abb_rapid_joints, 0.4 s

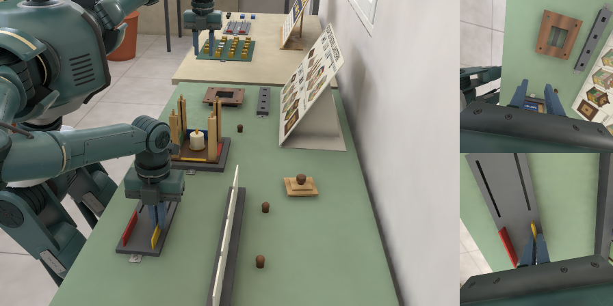R joints 94 70 -111 128 -99 75 -31, 342 -274 37, 0 1 -100, 100 0 0, 4. L joints 120 79 -101 123 -75 102 -45, 342 336 215, 0 0 -100, 100 1 0, 34. Torso joints 404. Base. Camera 564 -963 621, -9 86 -51, 99 11 1
T_ROB_R: MoveAbsJ [94.1,69.8,-110.6,127.7,-99.1,75.5,-31.3], vmax, fine, tool0;
T_ROB_R: g_MoveTo 4.3;
T_ROB_L: MoveAbsJ [120.1,78.5,-101.5,122.6,-75.2,102.0,-44.6], vmax, fine, tool0;
T_ROB_L: g_MoveTo 33.7;
Set_torso [403.6];
Set_base [0.0,0.0,0.0];

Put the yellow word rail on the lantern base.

T_ROB_R: MoveAbsJ [95.1,70.1,-109.8,128.3,-97.9,76.8,-31.4], vmax, fine, tool0;
T_ROB_R: g_MoveTo 0.0;
